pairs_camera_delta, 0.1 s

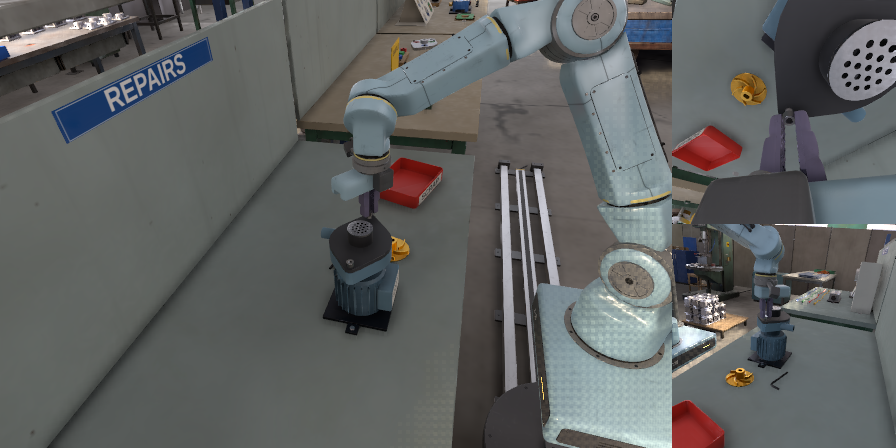R 68 -33 795, 5 80 60, -81 38 -44, 11. Camera 648, -6 -79 -61

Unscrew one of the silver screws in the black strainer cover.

position x=+0 y=-1 z=+0 rotation rx=-0.1 ry=+0.1 rz=-0.1 grip=-3
